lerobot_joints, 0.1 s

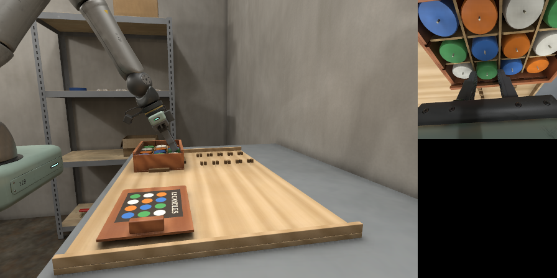R joints -50 26 -26 130 -18 3 47, 475 178 869, 44 0 -90, 0 100 0, 37. Torso joints 495. Base. Camera 472 -553 1013, 16 97 -16, 99 -17 -1
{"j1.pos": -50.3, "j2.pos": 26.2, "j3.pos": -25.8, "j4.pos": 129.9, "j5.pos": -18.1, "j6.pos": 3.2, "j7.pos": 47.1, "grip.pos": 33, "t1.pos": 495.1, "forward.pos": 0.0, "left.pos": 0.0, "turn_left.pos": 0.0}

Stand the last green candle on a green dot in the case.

{"j1.pos": -50.3, "j2.pos": 26.3, "j3.pos": -25.8, "j4.pos": 129.9, "j5.pos": -18.1, "j6.pos": 3.2, "j7.pos": 47.1, "grip.pos": 47, "t1.pos": 495.1, "forward.pos": 0.0, "left.pos": 0.2, "turn_left.pos": 0.0}
